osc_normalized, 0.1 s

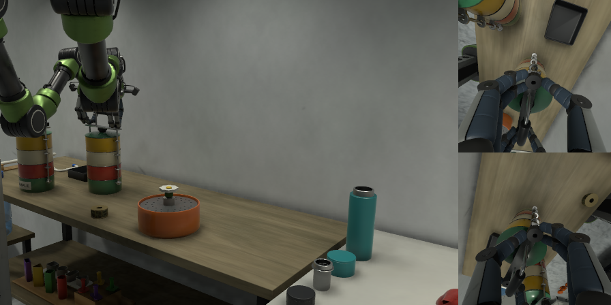R 571 272 1065, 0 0 -100, -84 -55 0, 20, tips 0 -21 146, 12 16 147, -12 17 147. L 566 420 1065, 0 0 -100, 99 16 0, 20, tips 0 19 146, 12 -18 147, -12 -17 147. Base. Camera -539 -1051 1322, 79 58 -21, 60 -80 2

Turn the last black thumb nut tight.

[-0.002, -0.004, 0.001, -0.002, -0.002, -0.282, 0.95, 0.000, 0.017, -0.008, 0.000, -0.015, -0.005, 0.000, -0.013, -0.005, 0.000, 0.000, 0.000, -0.002, -0.001, -0.284, 0.96, 0.000, -0.021, -0.008, 0.000, 0.014, -0.005, 0.000, 0.011, -0.005, 0.000, 0.000, 0.000]
